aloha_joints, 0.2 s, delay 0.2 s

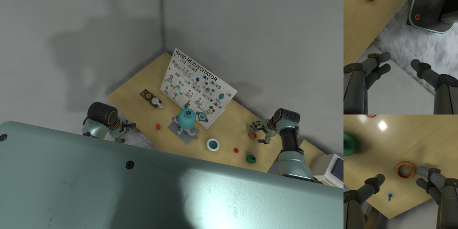R joints 10 21 65 21 -77 -33, 451 -409 791, 0 0 -100, 92 40 0, 55, tips 0 -37 145, 12 35 146, -12 35 147. L joints -27 15 128 13 -100 19, 273 276 917, 0 0 -100, -99 -17 0, 34, tips 0 26 145, 12 -25 147, -12 -25 146. Torso joints 866. Base. Camera 115 12 1605, 41 8 -91, 20 -98 0
[-0.469, 0.259, 2.236, 0.232, -1.744, 0.334, 0.27, 0.000, 0.026, 0.145, 0.012, -0.025, 0.147, -0.012, -0.025, 0.146, 0.176, 0.364, 1.136, 0.368, -1.337, -0.570, 0.43, 0.000, -0.037, 0.145, 0.012, 0.035, 0.146, -0.012, 0.035, 0.147, 0.866, 0.000, 0.000, 0.000]

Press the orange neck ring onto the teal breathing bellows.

[-0.485, 0.266, 2.249, 0.235, -1.736, 0.340, 0.27, 0.000, 0.026, 0.146, 0.012, -0.025, 0.147, -0.012, -0.025, 0.146, 0.160, 0.369, 1.161, 0.374, -1.341, -0.563, 0.44, 0.000, -0.036, 0.146, 0.012, 0.036, 0.147, -0.012, 0.036, 0.146, 0.866, 0.035, 0.002, -0.048]
